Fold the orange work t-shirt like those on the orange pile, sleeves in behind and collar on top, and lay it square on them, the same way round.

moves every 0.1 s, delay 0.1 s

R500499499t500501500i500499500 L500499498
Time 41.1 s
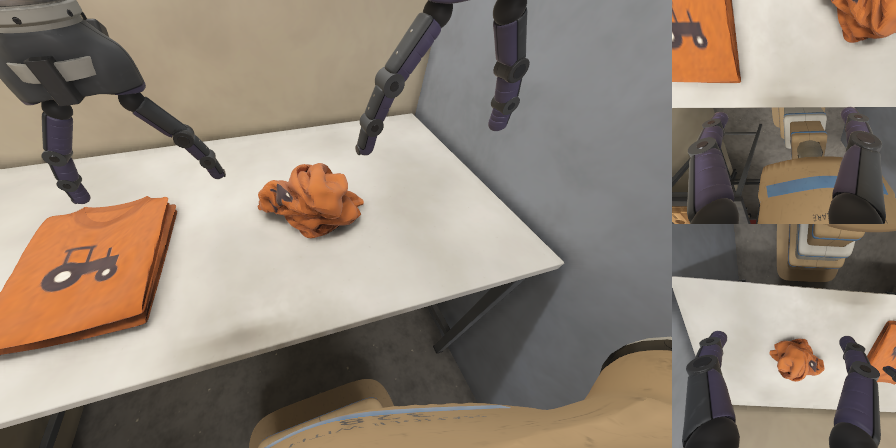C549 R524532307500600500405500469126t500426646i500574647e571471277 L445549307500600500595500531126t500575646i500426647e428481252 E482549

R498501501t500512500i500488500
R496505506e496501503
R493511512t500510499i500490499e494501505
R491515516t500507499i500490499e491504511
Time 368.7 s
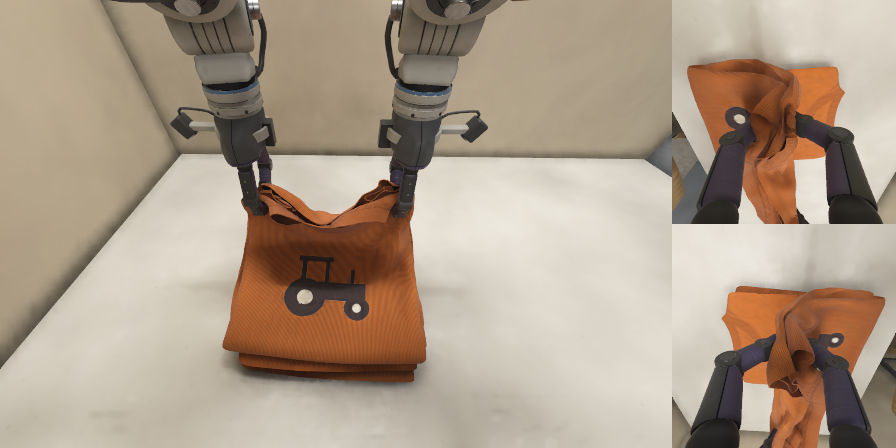C546 R523568325500600503498503400002t500492644i500510645e563491282 L471568326500600503502497600003t500508643i500489646e434491281 E500546

R500509505499500500500 L500508505499500500500
R500509505498500500500 L500509505498500500500
R500509505 L499509505
R500509505499499501500 L499509505499500500500
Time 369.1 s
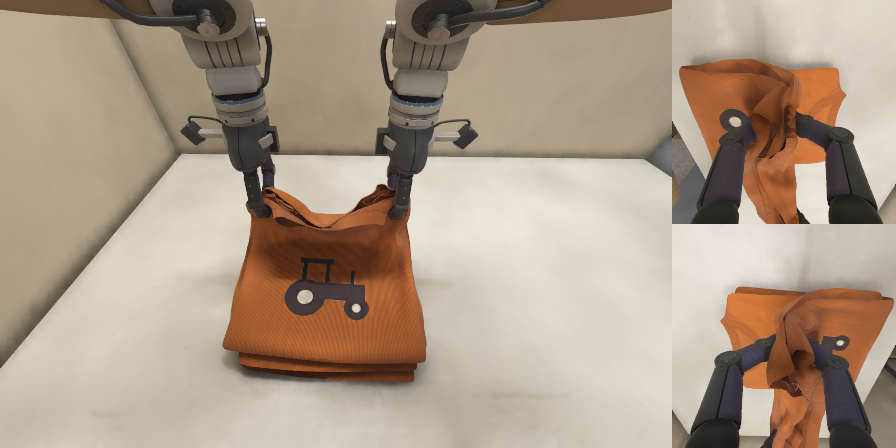C546 R523572327500600501498501400002t500492644i500510645e561494284 L471572328500600501502499600003t500508643i500489646e435493284 E500546

R501510505499499500500 L500509506499500500500
R501510505498500500500 L500510505498500500500
R500509505 L500509505
R500509506499500500500 L500509505499500500500
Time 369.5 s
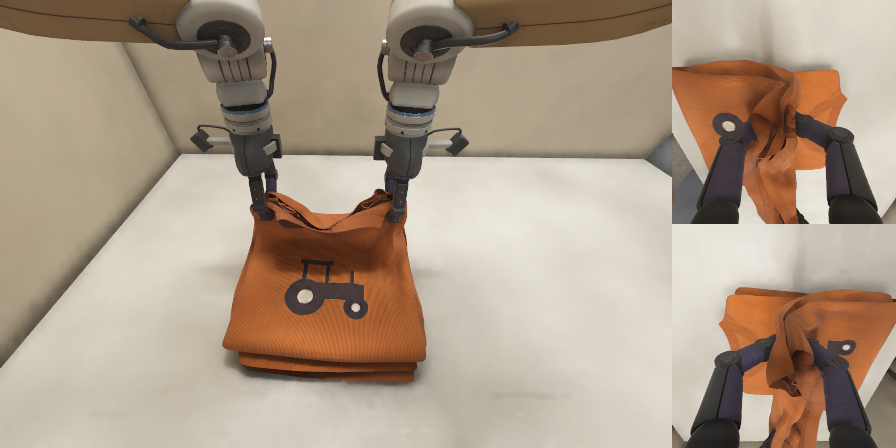C546 R523576330500600499499499400002t500492644i500510645e559497287 L471576330500600499502501600003t500508643i500489646e438497286 E500546

R500509505499500500500 L500509505499500500500
R500510505499500500500 L500510506499500500500
R500510506499500500500 L500510506499500500500
R500510506 L500510505499500500500
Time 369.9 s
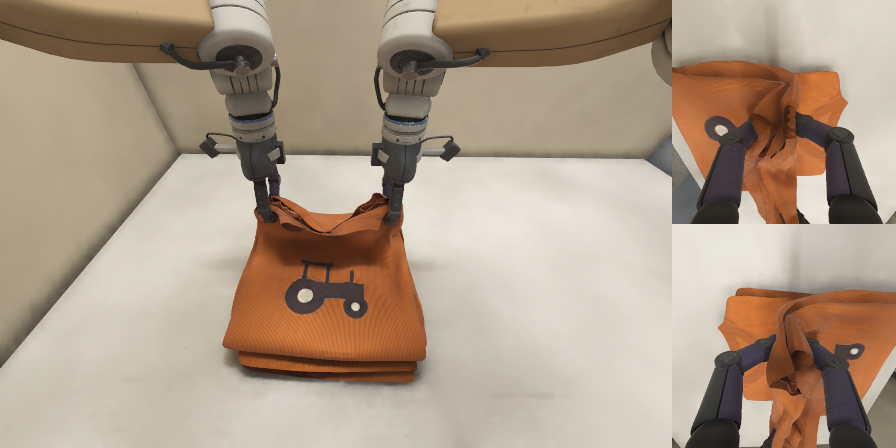C546 R523581333500600496499496400002t500492644i500510645e556501289 L471581334500600496502504600003t500508643i500489646e440501288 E500546

R500510505499500500500 L500510505499500500500
R501510505 L500509506
R501510505499500501500 L500510506499500500500
R501509505 L500510505
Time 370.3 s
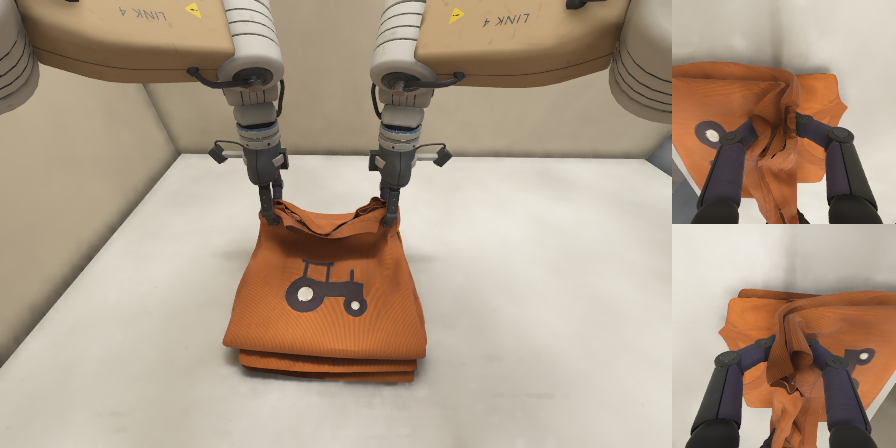C546 R523586336500600494499494400002t500492644i500510645e553506290 L471586337500600494502506600003t500508643i500489646e443505290 E500546

R500510505499500500500 L500510505
R500508505 L500508505500500500500
R500507504 L500507504499500500500
R500505502500500500500 L500505502
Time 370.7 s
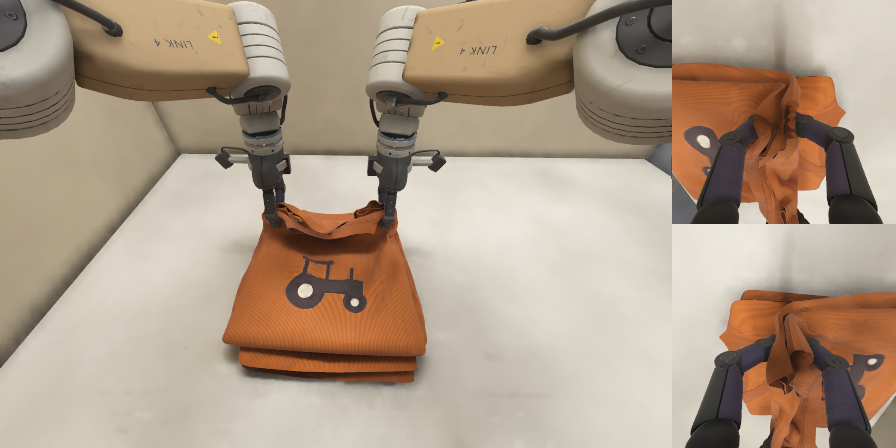C547 R523590339500600493499493400002t500492644i500510645e550510292 L471590340500600493502507600003t500508643i500489646e446509292 E500546

R501503500 L500503500
L499501499
hold
R500499498
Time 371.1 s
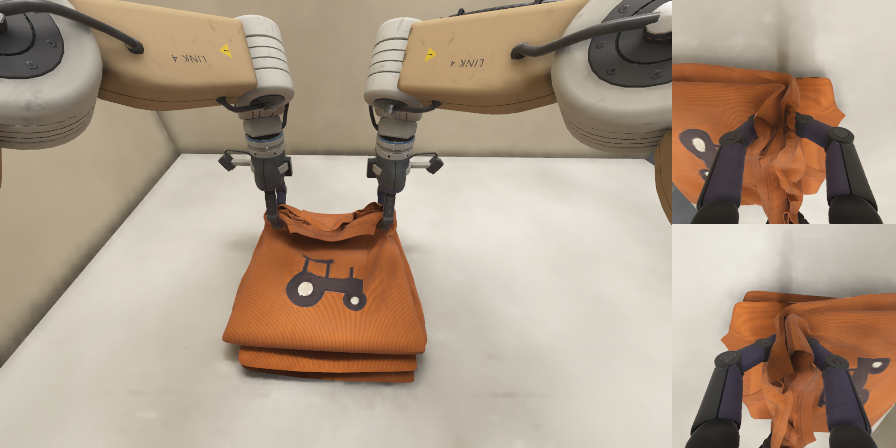C547 R523592340500600493499493400002t500492644i500510645e549512292 L471592341500600492502508600003t500508643i500489646e447511293 E500546

hold
hold
hold
hold
R501499498
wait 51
R501497496 L500498496
R501495494 L500495494
R500492492 L499491492501500500500
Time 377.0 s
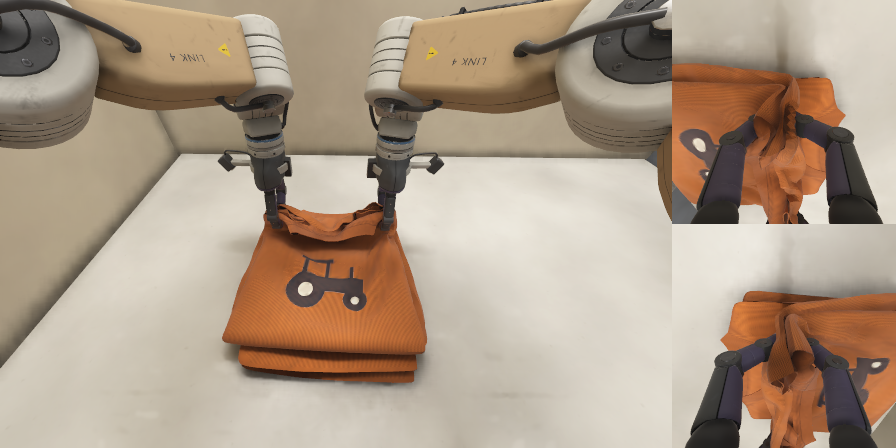C547 R524592339500600493499493400002t500492644i500510645e550512292 L471592340500600492502508600003t500508643i500489646e447511292 E500546

R500489489501500500500 L499489489502500500500
R501486487502500500500 L499486486502500500500
R501484485 L499484485
R500484485501500500500 L500484485501500500500
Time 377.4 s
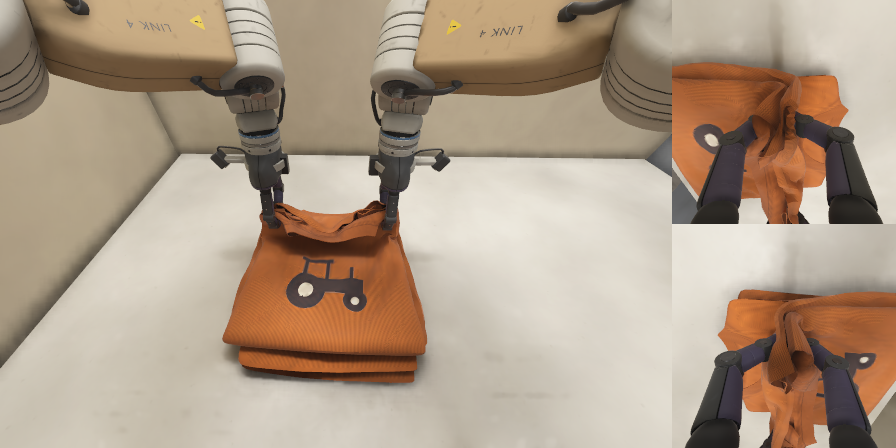C547 R524587335500600495499495400002t500492644i500510645e554507291 L471587336500600495502505600003t500508643i500489646e442506291 E500546

R500484485502500500500 L500484485502500500500
R500484485 L500483485502500500500
R501483484501500500500 L499483485502500500500
R501484485502500500500 L499484485502500500500
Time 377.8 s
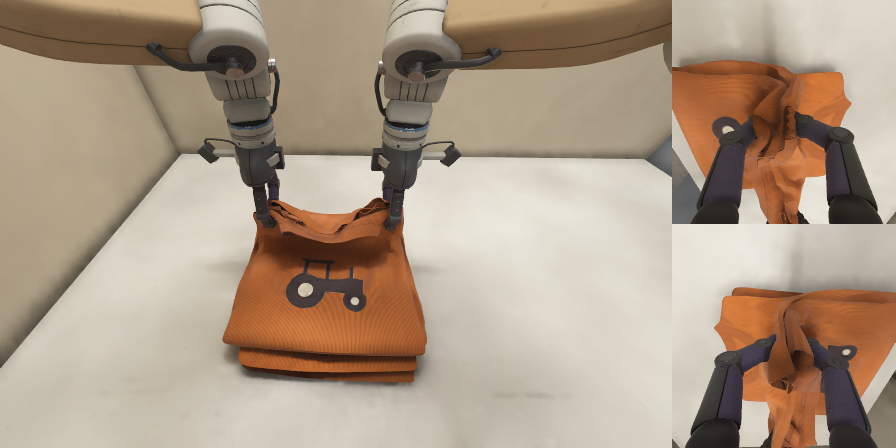C546 R523581330500600497499497400002t500492644i500510645e559501289 L471581331500600498502502600003t500508643i500489646e437500288 E500546

R500484485502500500500 L500484485502500500500
R500483484502500500500 L500483484502500500500
R500483483502500500500 L500483483502500500500
R500483483503500500500 L499483483503500500500
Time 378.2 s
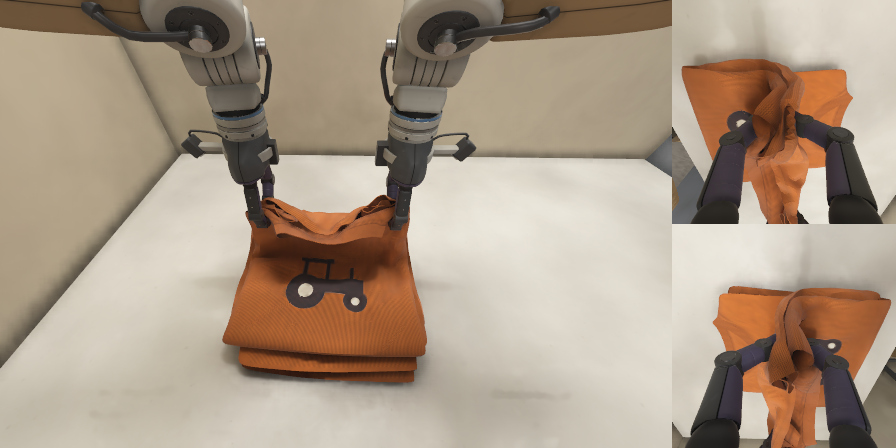C546 R523574324500600501499501400002t500492644i500510645e564495286 L471574325500600502501498600003t500508643i500489646e432495285 E500546

R500484483503500500500 L499484483503500500500
R500484483503500500500 L499484483503500500500
R500483483503500500500 L500483483503500500500
R500483482503500500500 L500483482503500500500
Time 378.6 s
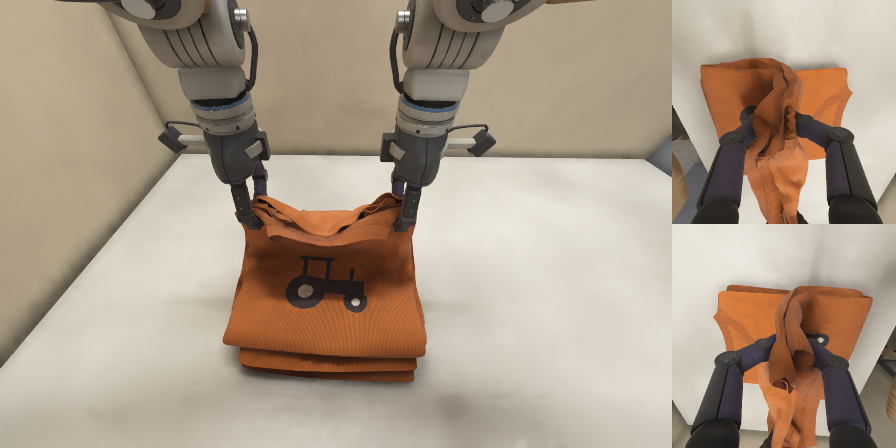C546 R523568318500600506499506400002t500492644i500510645e568490282 L471568319500600506501494600003t500508643i500489646e427490280 E500546

R500483483503500500500e504486486 L500483483503500500500
R500483483503500500500e502484482 L500483483503500500500
R500484483502500500500e503487484 L500484483503500500500
R500484483502500500500 L500484483503500500500
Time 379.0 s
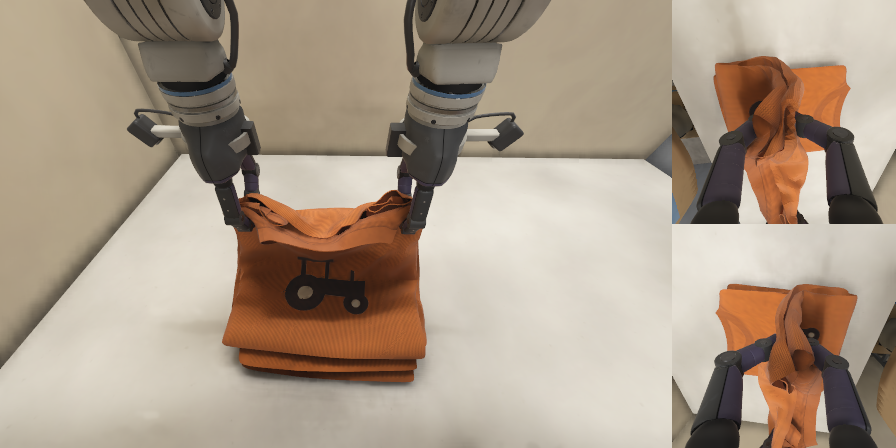C546 R523561311500599512499512401002t500492644i500510645e571484276 L471561312500599512501488599003t500508643i500489646e423485276 E500546

R500483484503500500500 L500483483503500500500
R500484484503500499500 L499484484502500500500
R500485483503500499500 L499485484502500500500
R500485484503500500500 L500485484503500500500
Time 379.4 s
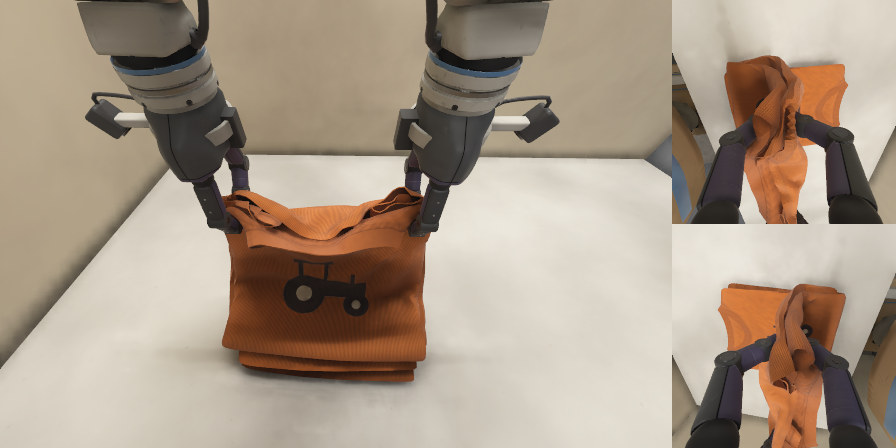C546 R523554304500599516499516401002t500492644i500510645e573480270 L470554305500599516501484599003t500508643i500489646e421482271 E500546

R500485484502500500500 L500485484503500500500e498491486
R500486484502500500500 L500485484503500500500
R500486484503500500500 L500486484
R500485484503500500500 L500486484502500500500
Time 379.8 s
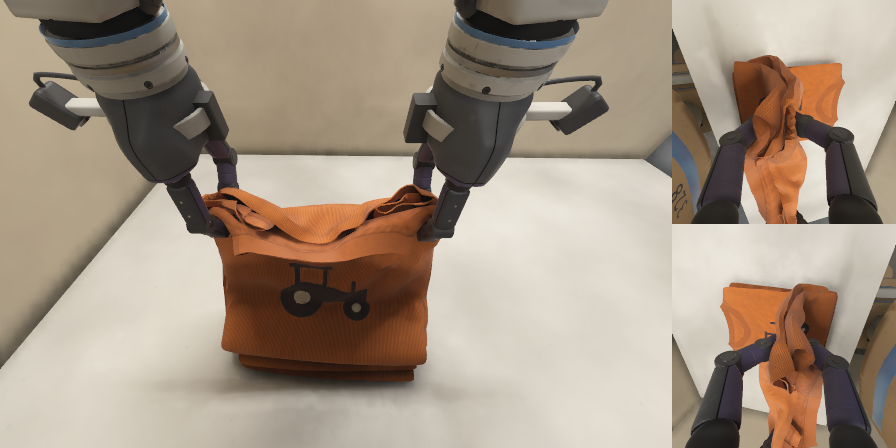C546 R523548298500598520499520402002t500492644i500510645e575477265 L470548299501598521501479598003t500508643i500489646e419478265 E500546

R500485484503500500500 L500485484503500500500
R500485484502500500500 L500485484503500500500
R500485484502500500500 L500485484503500501500
R499485484503500500500 L500485484503500501500
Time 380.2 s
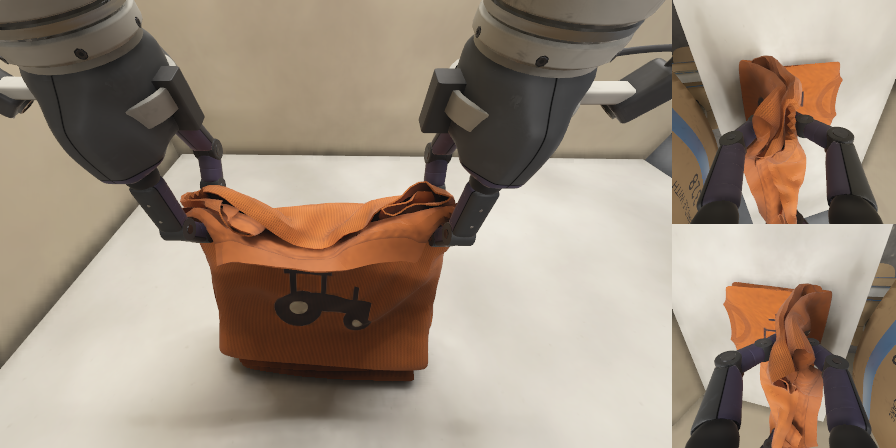C546 R523542292500597524499524403002t500492644i500510645e576474259 L470543293501597524501476597003t500509643i500489646e417476259 E500546

R500486484503500499500 L500486484503500500500
R500486485503500499500 L500486484503500500500
R499486484503500500500 L500486484503500500500
R500487483503500500500 L500487483503501500500
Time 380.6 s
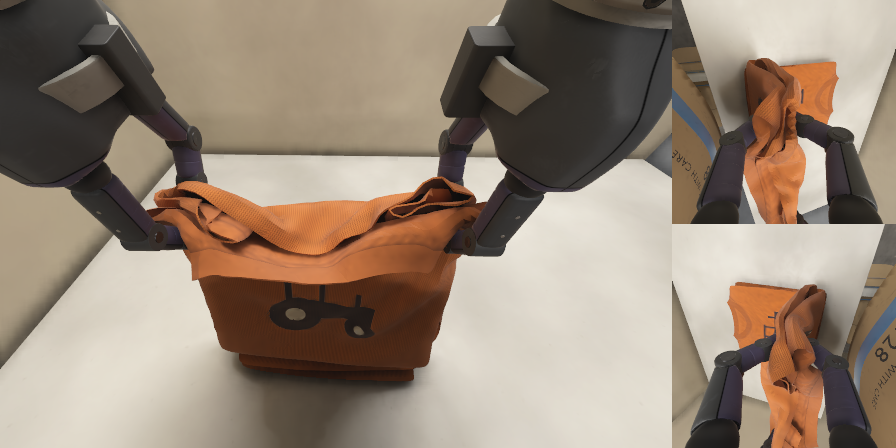C546 R523537286500596528499528404002t500492644i500510645e577472253 L470537287500596529501471596003t500509643i500489646e417473253 E500546

R501489483502500500500 L501489483
R502494484 L501494484501500500500
R502498486 L501498486
R501502490 L501502490499500500500
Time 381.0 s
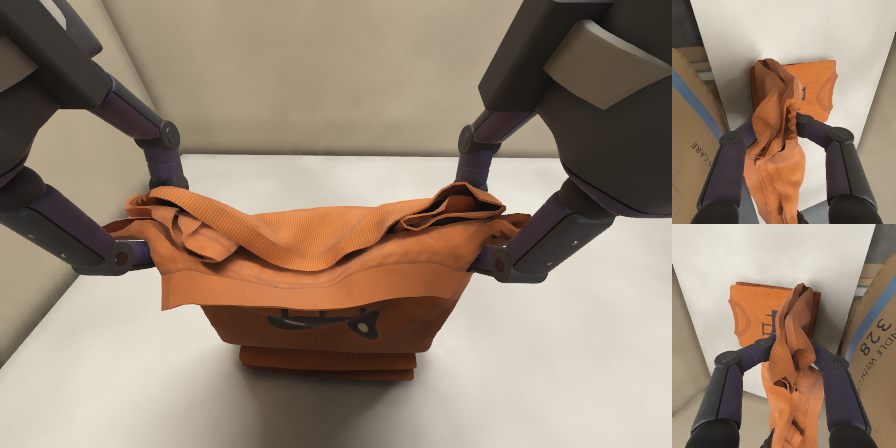C546 R523534280500595531499531405002t500492644i500510645e578470248 L471534280501595532501468595003t500509643i500489646e416472249 E500546

R501505493499500500500 L501505493498500500500
R501505496498500500500 L501505496
R500504498 L501504498499500500500
hold
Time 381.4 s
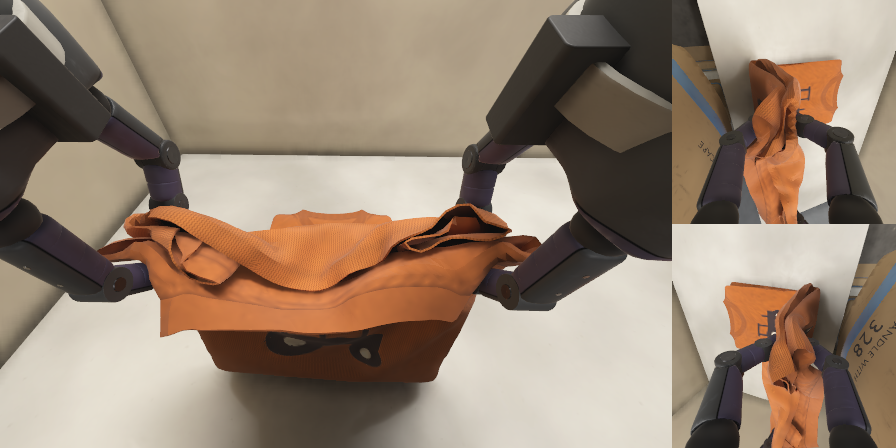C546 R524536277500596529498529404002t500492644i500510645e579471249 L471536278501595530501470595003t500509643i500489646e415472249 E500546

hold
hold
hold
hold
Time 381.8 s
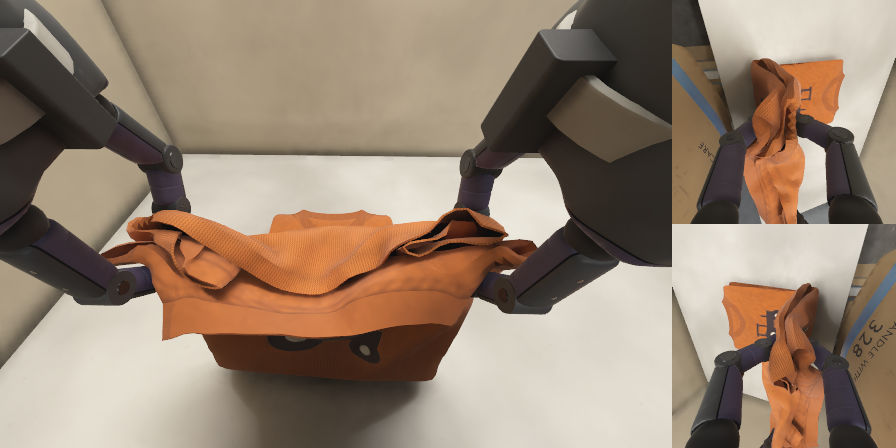C546 R523536277500596529499529404002t500492644i500510645e579471250 L471536278501596529501471596003t500509643i500489646e415472250 E500546

R500499500
hold
hold
hold
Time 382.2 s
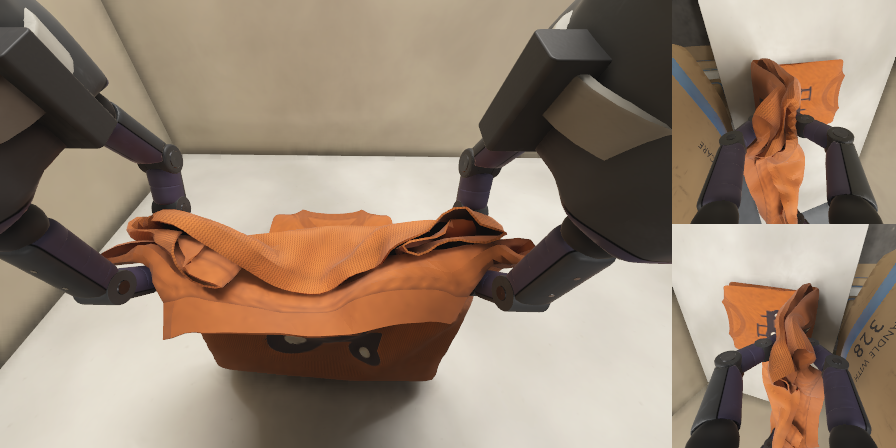C546 R523536278500596529498529404002t500492644i500510645e579471250 L471536278501596529501471596003t500509643i500489646e415472250 E500546

L501498499
hold
L500499499
hold
hold
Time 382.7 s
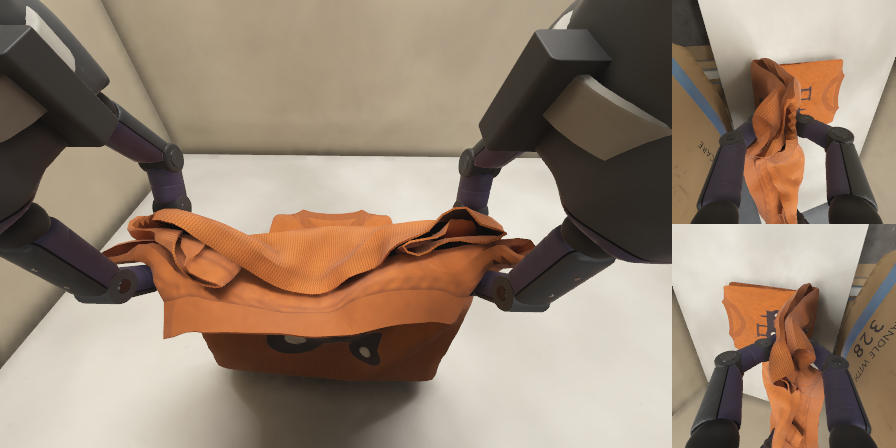C546 R523536278500596529499529404002t500492644i500510645e579471250 L471536278501596529501471596003t500509643i500489646e415472250 E500546

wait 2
R500499500 L500499501
R500500502 L500500503
R501502506499500500500 L500502506499500501500
R501504509498500500500 L501504509498500501500e503501504
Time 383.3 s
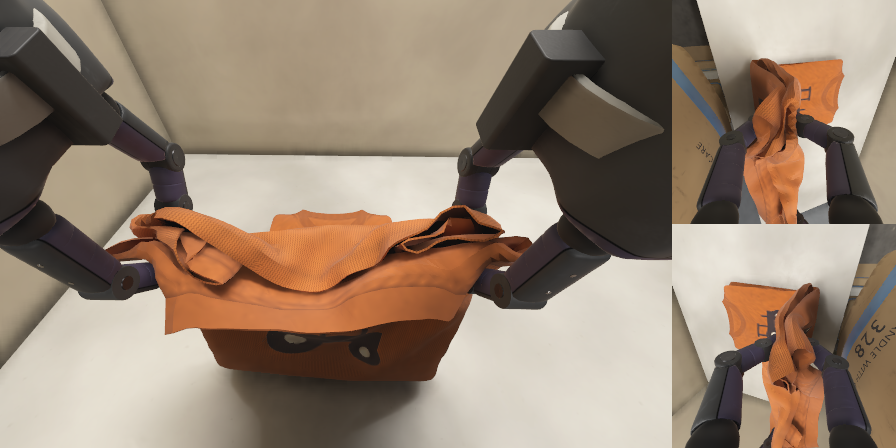C546 R523536278500596529498529404002t500492644i500510645e579471250 L471537279501596529501471596003t500509643i500489646e415472251 E500546

R500505511498500500500 L501505512498500500500
R500506512498500499500e497502507 L500505513498500500500
R500506513498500500500e497502507 L500506513498500500500
R500506513498500500500 L501506513498500500500
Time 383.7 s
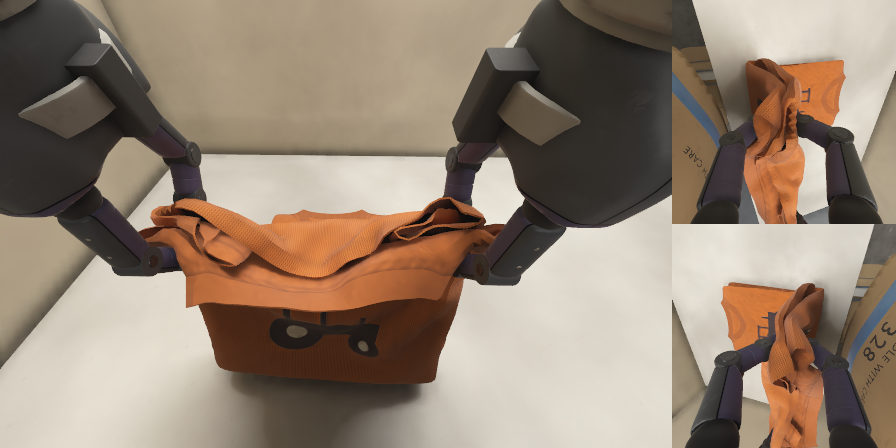C546 R523539283501597526499526403002t500492644i500510645e578472253 L471539284500597526501474597003t500509643i500489646e417473253 E500546

R501507512498500500500 L501506512498500500500
R501507511498500500500 L500507511498500500500
R500508510498500500500 L500508511498500500500
R500508510498500500500 L500508511498500500500
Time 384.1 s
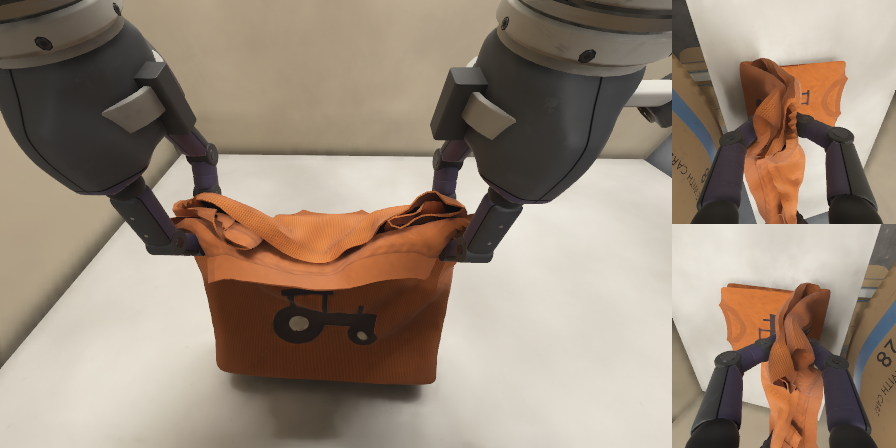C546 R524542289501597522499522403002t500492644i500510645e577473258 L471542289500598522501478598003t500509643i500489646e418475258 E500546

R500508511498499500500 L500508510
R500508511498500500500 L501507510499500500500
R501508510498500500500 L501507510498500500500
R501508510498500501500 L500508511498500500500
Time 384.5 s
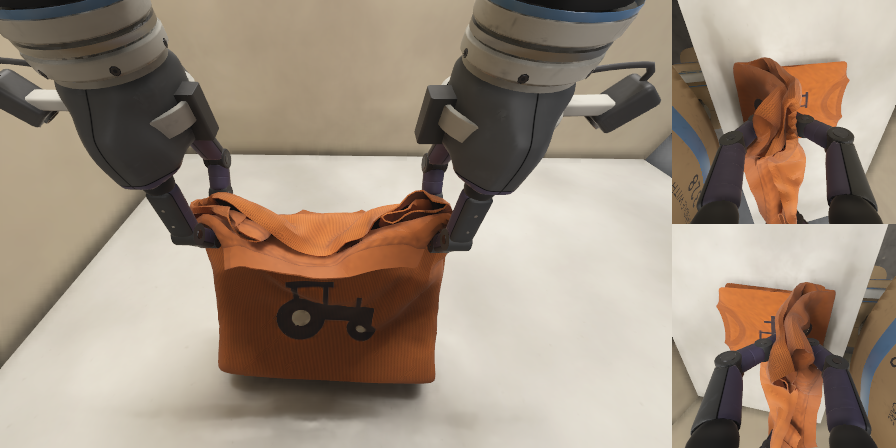C546 R523546293501598519499519402002t500492644i500510645e576475262 L471546294500598519501481598003t500509643i500489646e419477262 E500546

R500508511498500501500 L500508511498500500500
R501508511498500500500 L500508511498501500500
R501509511498500500500 L500509511498500500500
R500509511498500500500 L500509511498500500500
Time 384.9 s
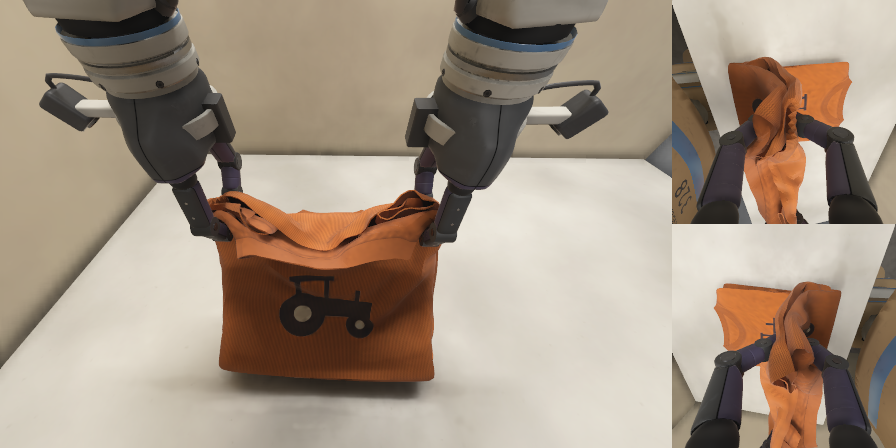C546 R524551298500599515499515401002t500492644i500510645e575478266 L471550299500599515502485599003t500509643i500489646e420479266 E500546

R500509511498500500500 L501509511498500500500
R500509512498500500500 L501509511498500500500
R501509511 L500510511498500500500e507503506
R501509511498500500500 L500510512498500500500e508501502
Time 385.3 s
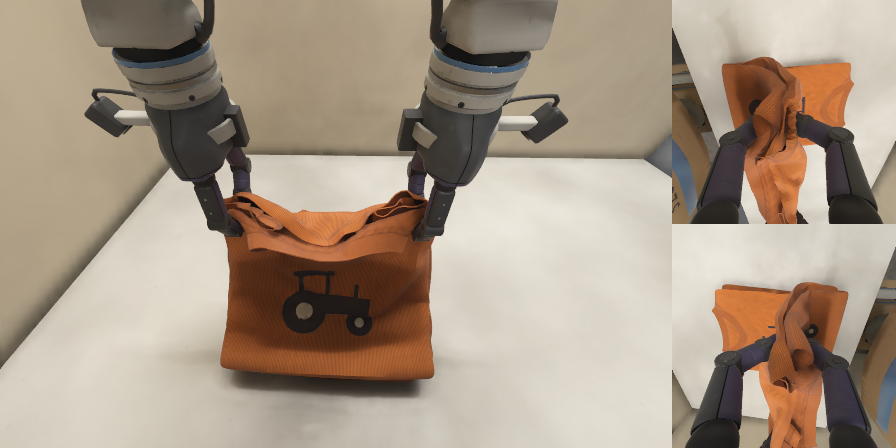C546 R524555304500599512499512401002t500492644i500510645e573480271 L471555305500599512501488599003t500509643i500489646e422481270 E500546

R500510511498500500500 L500509512e508502504
R500510512498500500500 L500509511499500500500
R500509512 L500509511498500500500
R501509511498500500500 L500509511498500500500
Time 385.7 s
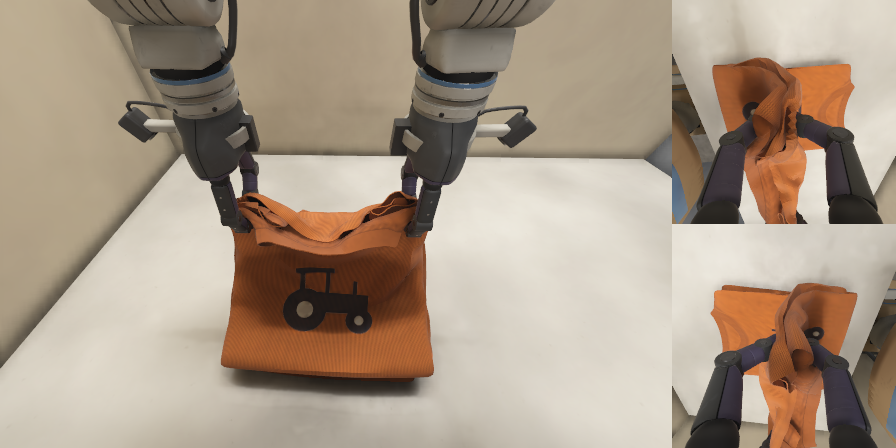C546 R524560309500600508499508400002t500492644i500510645e571483275 L471560310500600509501491600003t500508643i500489646e425482272 E500546

R501510511 L501509512498500500500
R500510512498500500500 L501510512498500500500
R500510512498500500500 L500510511498500500500
R500509511498500501500 L500510511498500500500
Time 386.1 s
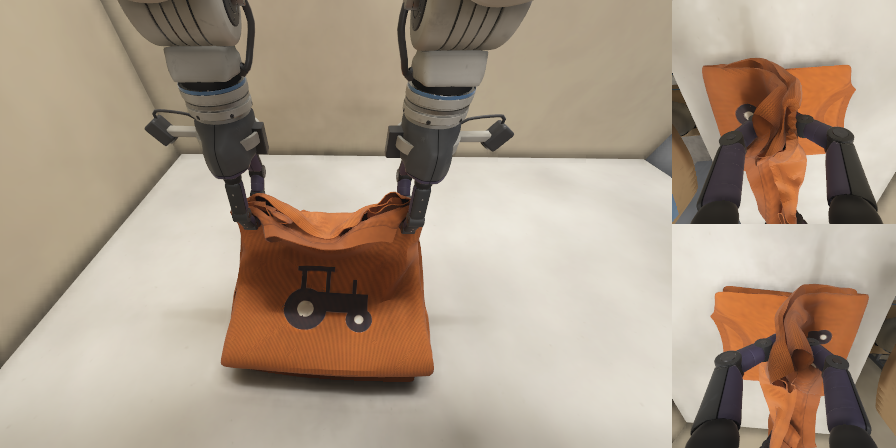C546 R524564314501600505499505400002t500492644i500510645e569486278 L472564315500600505501495600003t500508643i500489646e428486276 E500546

R501510509498500501500 L500510510498500500500
R501510509498500500500 L500510509498500500500
R501511509497500500500 L500510509498500500500
R500511508497500500500 L500511508497500500500
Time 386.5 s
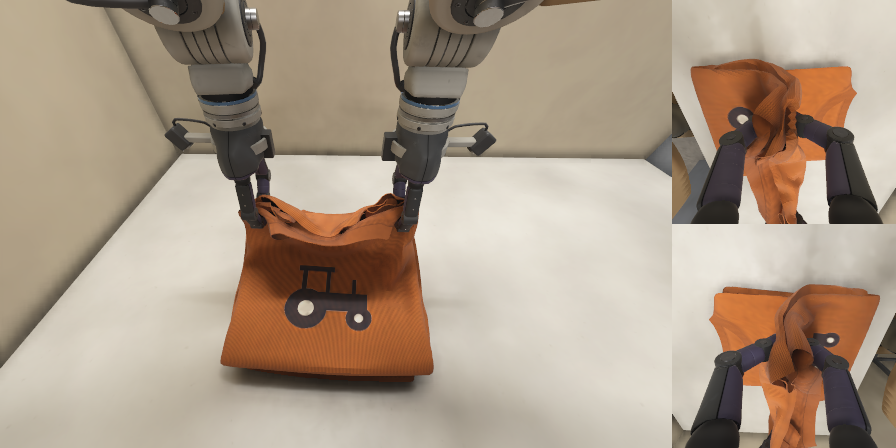C546 R524569319500600501499501400002t500492644i500510645e566490282 L472569320499600501501499600003t500508643i500489646e431489280 E500546

R500511508497500500500 L501511508497500500500
R500511508498500500500 L500511508497500500500
R500511508498500500500 L500511508497500500500
R500511508497500500500 L500511508497500500500
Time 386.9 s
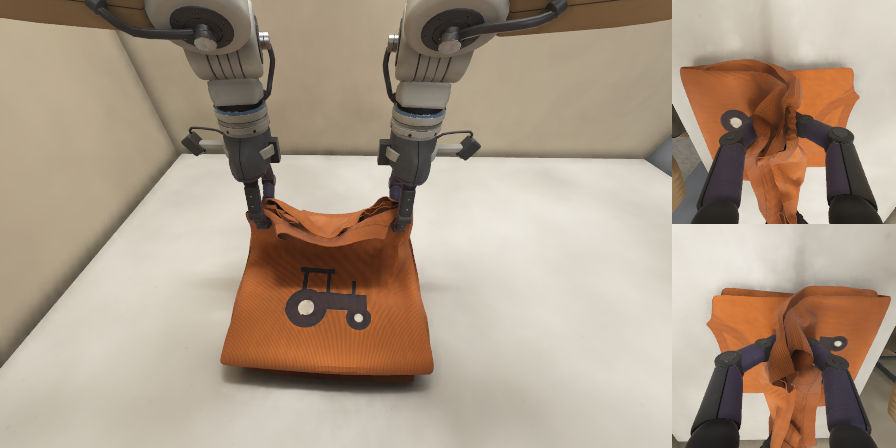C546 R524575323500600497499497400002t500492644i500510645e563494285 L472574324499600497501503600003t500508643i500489646e435493283 E500546

R500511508497500500500 L500511508498500500500
R501511508497500500500 L500511508498500500500
R501512508498500500500 L500512508498500500500
R500512508498500501500 L500513508497500500500
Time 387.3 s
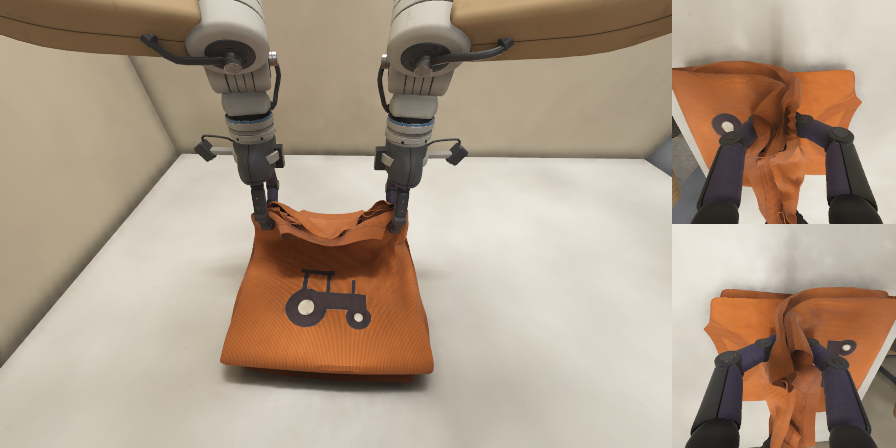C546 R524580327500600492499492400002t500492644i500510645e559499288 L472580328499600492501508600003t500508643i500489646e439498287 E500546

R500512508497500501500 L501512508497500500500
R501512508497500500500 L501512508498500500500
R501513508498500500500 L500513508498500500500
R500513507498500500500 L499513508498500500500
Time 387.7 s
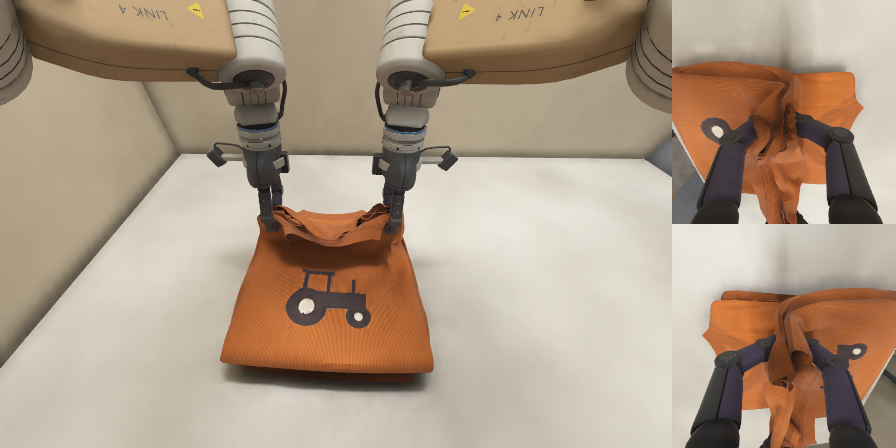C547 R524585330500599488498488401002t500492644i500510645e554504290 L472585331499599488501512599003t500508643i500489646e444504289 E500546

R500512506498500500500 L500511507498500500500
R500509506498500500500 L500510505498500500500
R501506503 L500507503
R501503501 L500503501499500500500
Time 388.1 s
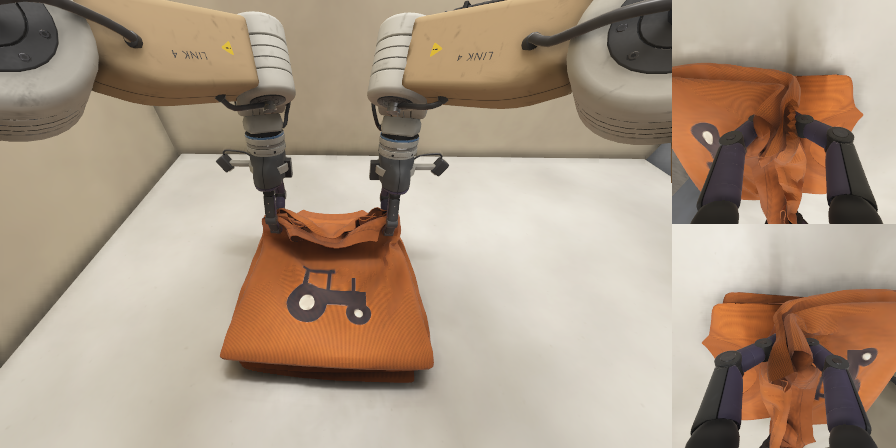C547 R524591334500599484499484401002t500492643i500510645e550511292 L472591335499599484501516599003t500508643i500489646e449510291 E500546

R501501499500500500500 L500501499
hold
hold
hold
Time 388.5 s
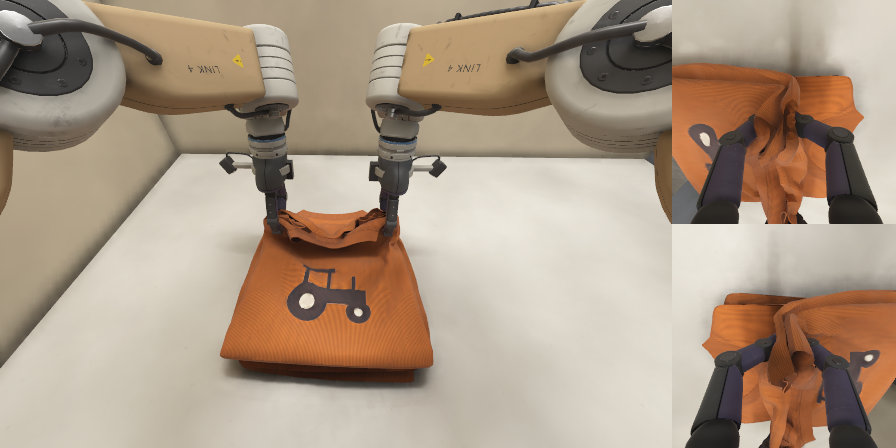C547 R524592335500599483499483401002t500492643i500510645e549512292 L472592336499599483501517599003t500508643i500489646e450512292 E500546

R500499498
hold
L499499497
hold
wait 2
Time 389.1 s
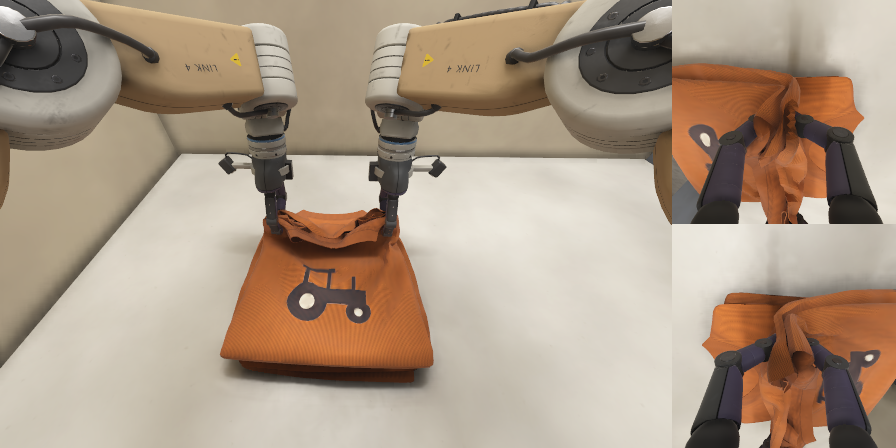C547 R524592335500599483499483401002t500492643i500510645e549512292 L472592336499599483501517599003t500508643i500489646e450512292 E500546

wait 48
R501499499t500527482i500457467 L499499499i500545466
R501499500501500500500t500518489i500467479 L499499500501500500500t500481489i500534477
R500499501502500500500t500500499i500492495 L500499501503500500500t500500499i500510494
R500499502504500500500t500486502i500511501 L500499502504500500500t500514502i500490500
R501499503505500500500t500484502i500515501 L500499503505500499500t500516503i500486501
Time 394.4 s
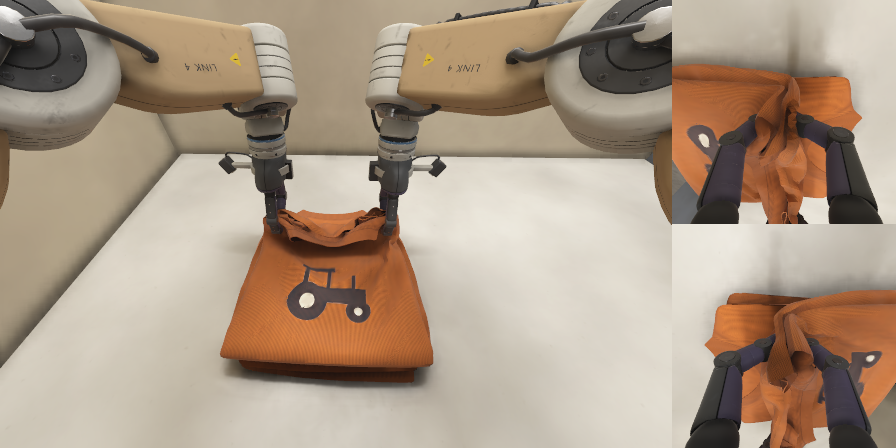C547 R524592336500599485499485401003t500490644i500510645e549512292 L472592337499599485501515599004t500510644i500489646e450512292 E500546

R501499504505500500500t500484502i500517502 L500499504505500499500t500515502i500484501
R501499505505500500500t500493501i500509501 L500499505506500500500t500507501i500491501
R500499506505500500500t500495500i500507500 L500499505506500500500t500505500i500494500
R501499506506500500500t500490500i500510500 L500499506506500500500t500510500i500489500
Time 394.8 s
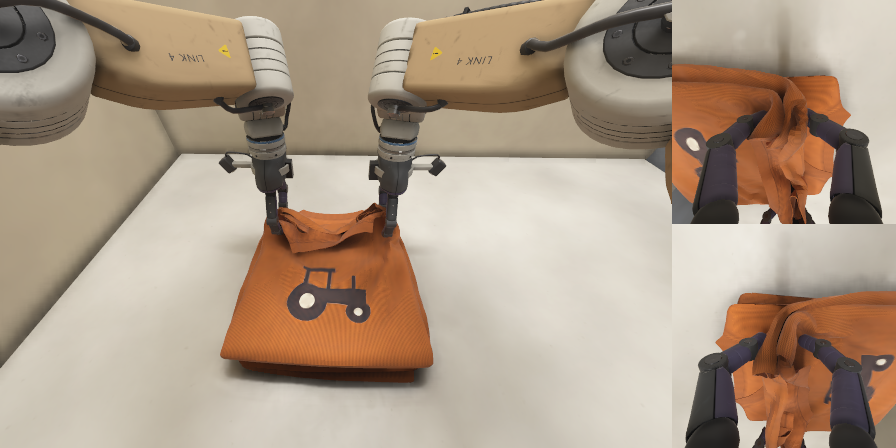C547 R524592339500600492499492400035t500473646i500525646e551511292 L472592339500600492501508600035t500527646i500475646e447510292 E500546

R500498506507500500500t500491500 L500498507506500500500t500509500i500490500
R501498507507500500500 L500497507507501500500i500493500
R501498508506500500500 L500497507507500500500
R500497508506500500500 L500497508507500499500e496505504
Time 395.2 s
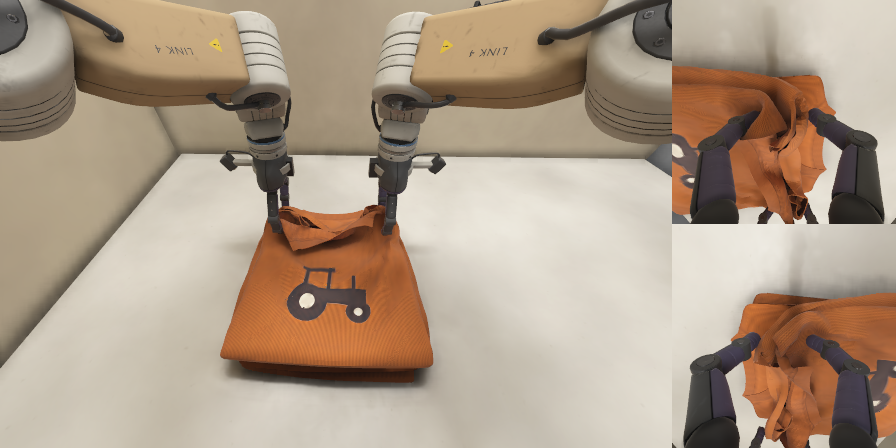C547 R524592342500600500499500400052t500465646i500533646e554510293 L472592343500600500502500600053t500535646i500466646e445509292 E500546

R500497508507500500500 L500497509507500499500e495506504
R501497508507500500500 L499498508506500500500
R501497508507500500500t500494500i500506500 L500497508506500500500t500506500i500494500
R501497508506500500500t500491500i500509500 L501496508507500500500t500508500i500491500
